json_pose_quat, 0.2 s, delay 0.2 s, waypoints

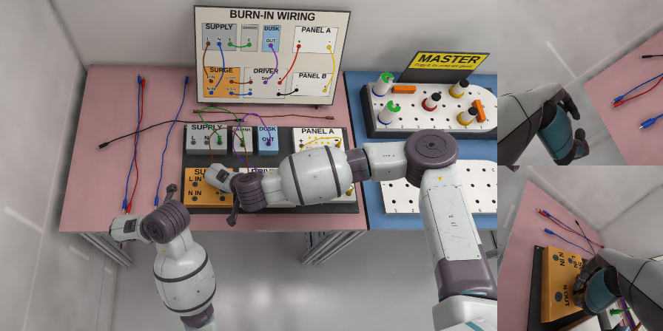R 654 72 57, 20 -19 -96, 79 62 4, 4, tips 22 46 152, 34 69 153, 8 70 153. L 540 360 101, -1 1 -100, -27 -96 0, 10, tips 24 -37 134, 26 -80 135, 9 -55 93. Base. Camera 216 198 1201, 38 -18 -91, -28 -96 7
{"right": {"position": [0.654, 0.072, 0.057], "rotation": [0.133, 0.436, 0.889, -0.041], "gripper": 0.004, "thumb": [0.022, 0.046, 0.152], "index": [0.034, 0.069, 0.153], "middle": [0.008, 0.070, 0.153]}, "left": {"position": [0.540, 0.360, 0.101], "rotation": [0.003, -0.991, 0.135, 0.006], "gripper": 0.010, "thumb": [0.024, -0.037, 0.134], "index": [0.026, -0.080, 0.135], "middle": [0.009, -0.055, 0.093]}, "base": [0.000, 0.000, 0.000]}

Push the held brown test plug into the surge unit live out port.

{"right": {"position": [0.656, 0.072, 0.058], "rotation": [0.138, 0.436, 0.889, -0.042], "gripper": 0.028, "thumb": [0.022, 0.034, 0.153], "index": [0.035, 0.083, 0.155], "middle": [0.009, 0.084, 0.154]}, "left": {"position": [0.541, 0.360, 0.101], "thumb": [0.024, -0.036, 0.134], "middle": [0.009, -0.054, 0.092]}}
